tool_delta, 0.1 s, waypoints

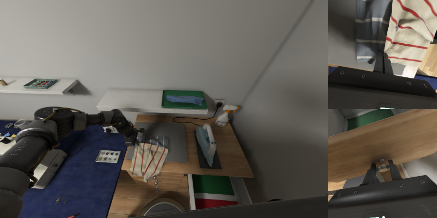R 329 886 -145, 15 63 76, 99 -3 -17, 35. L -186 726 369, 22 98 -2, -6 0 -100, 2. Base. Head -5 45. Camera 1634, 0 71 70, 100 0 0

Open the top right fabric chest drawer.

R487501483498497501490 L499502500499501501501 B500500500 E502500
